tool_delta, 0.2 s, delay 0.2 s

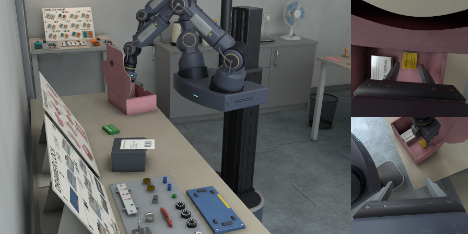R -165 478 2124, 1 89 -46, -100 0 -1, 90. L -251 606 1903, -22 97 -13, -50 0 86, 52. Base. Camera 659, 0 35 93, 100 -1 0

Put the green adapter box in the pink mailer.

R500500500500500500500 L509490420 B500500500
